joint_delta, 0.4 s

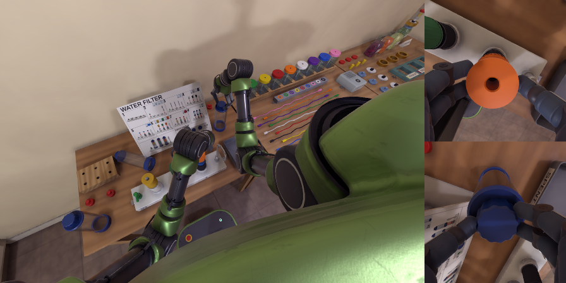R joints 18 23 108 27 -98 148, 586 -334 221, 0 0 -100, -90 -44 0, 35, tips 0 -25 145, 12 26 146, -12 27 146. L joints -52 11 124 1 -93 158, 390 -122 216, 21 9 -97, 36 -93 -1, 41, tips 0 28 145, 12 -30 146, -12 -30 147. Torso joints 662. Base. Camera 94 -32 831, 45 -23 -87, -45 -89 0

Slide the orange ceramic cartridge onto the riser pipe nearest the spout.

R500500500500500500485t500520493i500482495m500481494 L501465470501565497485t500479493i500519495m500520494 B500500500
